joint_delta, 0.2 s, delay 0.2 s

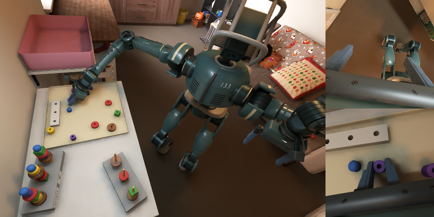R joints 78 84 -101 87 55 -36 -125, 489 -610 20, 56 -32 -77, -50 -87 0, 23. L joints 145 69 -106 121 -55 110 -125, 299 293 320, 0 0 -100, 0 -100 0, 110. Torso joints 299. Base. Camera 753 79 778, -60 -26 -76, -57 80 17

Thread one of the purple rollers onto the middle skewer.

R512510512513512478481477 L500501500500500500500500 B500500500
